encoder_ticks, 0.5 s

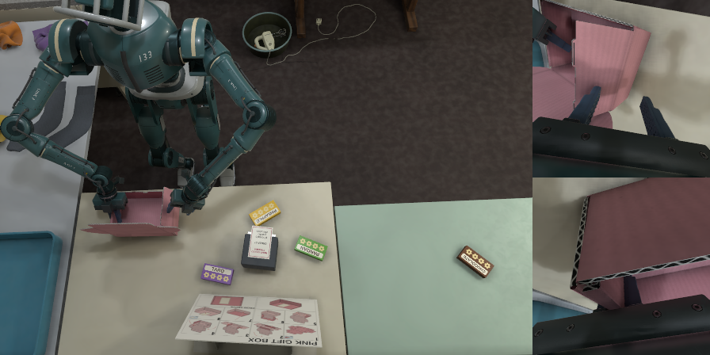R joints 78 31 -121 95 33 -50 95, 524 -145 23, 54 2 -84, -5 100 -1, 9. L joints 88 41 -117 94 105 -32 47, 502 116 106, 17 -51 -84, -6 85 -53, 62. Torso joints 466. Base. Camera 917 528 1512, -36 -7 -93, -4 100 -5
2936,2399,675,3124,2422,1475,3123,9,3052,2520,713,3113,3243,1686,2577,62,466,0,0,2048

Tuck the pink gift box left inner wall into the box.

2924,2395,671,3116,2395,1482,3143,0,3122,2326,630,3074,3066,1566,2857,62,463,0,0,2048
